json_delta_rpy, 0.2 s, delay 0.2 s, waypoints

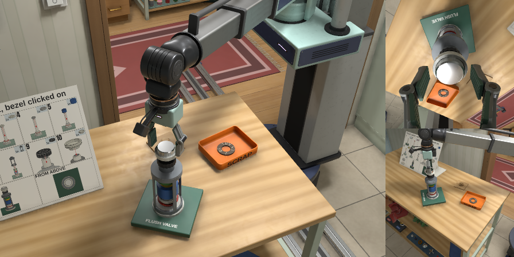R 748 542 244, 0 0 -100, 63 -78 0, 62. Camera 1029 1316 1021, -31 -68 -66, -91 41 1

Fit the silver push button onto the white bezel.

{"arm": {"position": {"x": -1.1, "y": -1.7, "z": 16.0}, "rotation": {"roll": 0.1, "pitch": -0.2, "yaw": -0.1}, "grip": 1.00}}
